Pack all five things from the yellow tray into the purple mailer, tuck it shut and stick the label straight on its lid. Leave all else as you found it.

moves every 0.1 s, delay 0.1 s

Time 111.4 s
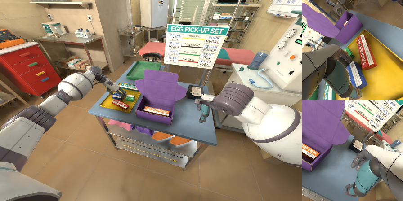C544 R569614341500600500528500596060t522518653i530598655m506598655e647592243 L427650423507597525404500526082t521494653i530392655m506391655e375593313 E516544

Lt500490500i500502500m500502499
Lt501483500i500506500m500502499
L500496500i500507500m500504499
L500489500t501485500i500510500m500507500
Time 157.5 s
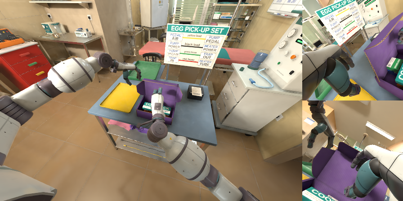C544 R512614372512550586507413549066t522513653i530600655m506598654e593642244 L469607415522597511427524436060t521482653i529402654m506402654e363577310 E516544

R538485471497498500500m500505500e543487478
R542488481494498500500e546481482
R543490492490496500500i500501500e549471491
R542492501485493500500e552462499
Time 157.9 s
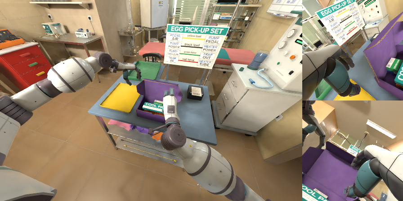C544 R528608363508557582505418557070t522513653i530603655m506603654e613634237 L469606415522597511427524436060t521482653i529402654m506402654e363577310 E516544

R542493506483492500500e552455504
R542493507482492501500e551450504
R542494508482492501500e548447503
R541494510482492501500e544445502
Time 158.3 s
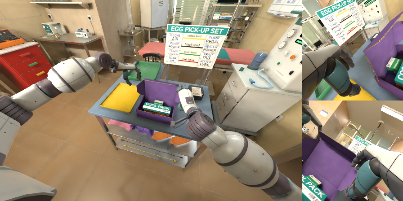C544 R546606365499576565497435576070t522513653i530603655m506603654e634614238 L469606415522597511427524436060t521482653i529402654m506402654e363577310 E516544

R538496513482492500500e536447505
R533496518483492501500e527451511
R526499525482492501500e516458520 L500501500
R519501533482493501500e506464530
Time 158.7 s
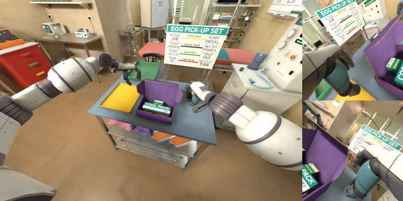C544 R560606372493590543487456589070t522513653i530603655m506603654e646593243 L469606415522597511427524436060t521482653i529402654m506402654e363577311 E516544

R511501540483492501500
R506504541484493501500
R501502527490496501500
R500500509496498500500
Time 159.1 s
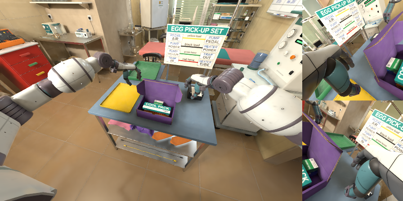C544 R563607386489597522479476595070t522513653i530603655m506603654e643584257 L469607415522597511427523436060t521482653i529402654m506402654e363577310 E516544

hold
R500499498
hold
hold
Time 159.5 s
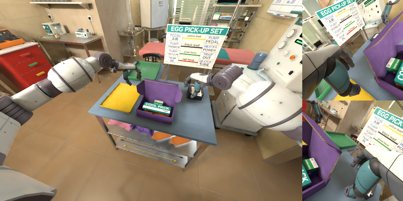C544 R563607386489597521478477595070t522513653i530603655m506603654e643583259 L469606415522597511427524436060t521482653i529402654m506402654e363577311 E516544

R483501503t500503500i500497500m500497500 L514501493t500496500i500503500m500503500
R468500504501501500500t500505500i500493500m500493500 L529500485t500495500i500505500m500505500
R464500504i500490500m500495500 L532500483501500500500t500499500i500501500m501500500
R469500504t500504500i500495500m500495500 L528500485t500494500i500503500m500501500
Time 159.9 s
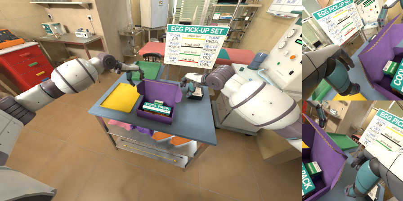C544 R553607387489597522479476595061t522517653i530597655m506598654e638586264 L478606411522597511427524436053t521479653i529405655m506405654e365579312 E516544

R472500503501500500500t500504500i500496500m500495500e487504515 L524500486501500499500t500499500i500501500m500501500
R475501501502500499500e489503512 L521501486502500499500t500497500i500502500m500502500
R479502497503500499500t500504500 L515502485503500499500t501492498i500506499m500504499
R483504492505500499500t500502500i500498500m500500501 L509504484504500498500t501500500i500501500m500501500
